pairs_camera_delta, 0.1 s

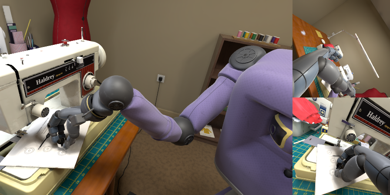R -208 108 433, -34 90 28, -81 -43 40, 16, tips 17 26 105, 26 58 106, 7 58 107. L 166 -41 40, -48 -62 63, 88 -31 37, 83, tips 17 11 104, 26 -92 107, 7 -92 107. Camera 447, 14 -87 -47

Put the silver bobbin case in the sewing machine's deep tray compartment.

R: position x=+11 y=-8 z=-3 rotation rx=+3.0 ry=+0.2 rz=+2.6 grip=-15 thumb thumb_x=+1 thumb_y=+7 thumb_z=-2 index index_x=+0 index_y=-6 index_z=-2 middle middle_x=+0 middle_y=-2 middle_z=-1 | L: position x=+0 y=+0 z=+0 rotation rx=+0.0 ry=+0.0 rz=+0.0
